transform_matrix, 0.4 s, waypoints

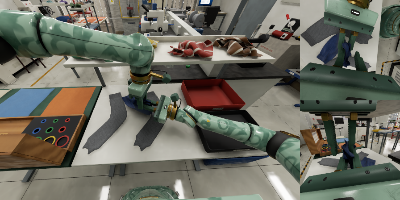R 469 16 155, 39 92 1, 90 -38 18, 15. L 450 14 177, -4 2 -100, -92 38 4, 29. Base. Head -3 48. Camera 174 -4 502, 67 -3 -74, -5 -100 0
right matrix: -0.172 0.905 0.390 0.469 0.065 -0.385 0.921 0.016 0.983 0.183 0.007 0.155; gripper: 0.015
left matrix: -0.384 -0.923 -0.037 0.450 -0.923 0.384 0.018 0.014 -0.003 0.041 -0.999 0.177; gripper: 0.029
base: 0.000 0.000 0.000
head: -0.051 0.836

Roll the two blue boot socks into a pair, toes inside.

right matrix: -0.170 0.912 0.374 0.461 0.063 -0.368 0.928 0.020 0.983 0.181 0.005 0.151; gripper: 0.003
left matrix: -0.387 -0.922 0.001 0.457 -0.922 0.387 0.001 0.037 -0.001 0.000 -1.000 0.214; gripper: 0.049
head: -0.054 0.838
